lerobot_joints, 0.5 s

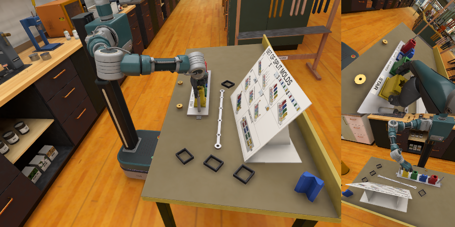R joints 97 55 -110 85 133 -64 -77, 535 -201 943, -1 0 -100, -5 100 0, 61, tips 15 8 124, 24 85 125, 7 85 125, -10 42 58, -22 41 53. Torso joints 692. Base. Camera 674 -1013 1481, -27 73 -62, 96 23 -14
{"j1.pos": 97.3, "j2.pos": 54.9, "j3.pos": -109.9, "j4.pos": 84.8, "j5.pos": 132.8, "j6.pos": -64.1, "j7.pos": -77.2, "grip.pos": 64, "thumb_x.pos": 14.8, "thumb_y.pos": 8.3, "thumb_z.pos": 124.3, "index_x.pos": 23.8, "index_y.pos": 84.7, "index_z.pos": 125.4, "middle_x.pos": 6.5, "middle_y.pos": 84.6, "middle_z.pos": 125.3, "ring_x.pos": -9.8, "ring_y.pos": 41.9, "ring_z.pos": 58.3, "little_x.pos": -22.0, "little_y.pos": 40.7, "little_z.pos": 52.8, "t1.pos": 692.0, "forward.pos": 0.0, "left.pos": 0.0, "turn_left.pos": 0.0}

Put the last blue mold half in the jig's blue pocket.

{"j1.pos": 101.1, "j2.pos": 56.5, "j3.pos": -110.3, "j4.pos": 86.4, "j5.pos": 132.7, "j6.pos": -64.3, "j7.pos": -72.1, "grip.pos": 65, "thumb_x.pos": 14.9, "thumb_y.pos": 8.1, "thumb_z.pos": 124.3, "index_x.pos": 23.8, "index_y.pos": 85.6, "index_z.pos": 125.4, "middle_x.pos": 6.5, "middle_y.pos": 85.5, "middle_z.pos": 125.3, "ring_x.pos": -9.7, "ring_y.pos": 40.7, "ring_z.pos": 64.0, "little_x.pos": -21.4, "little_y.pos": 39.5, "little_z.pos": 57.9, "t1.pos": 691.4, "forward.pos": 0.0, "left.pos": -0.1, "turn_left.pos": 0.0}
